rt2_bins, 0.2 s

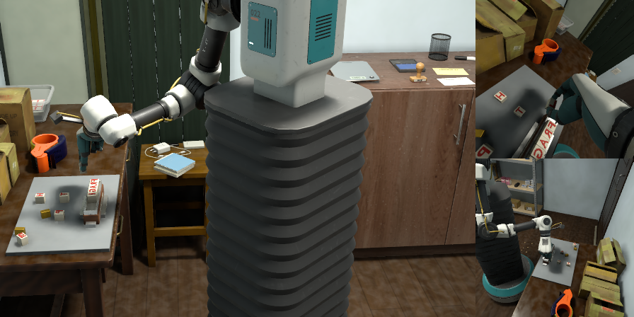R 275 -474 855, 16 -7 -99, -46 -89 -1, 9, tips 15 29 124, 15 64 125, 7 43 64, -9 41 57, -21 40 52. Base. Camera 1103 974 1712, -62 -63 -46, -72 70 1

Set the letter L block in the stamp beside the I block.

0 136 146 128 128 129 181 255 129 132 127 129 124 126 128 128 128 127 129 127 128 129 127 128 128 128
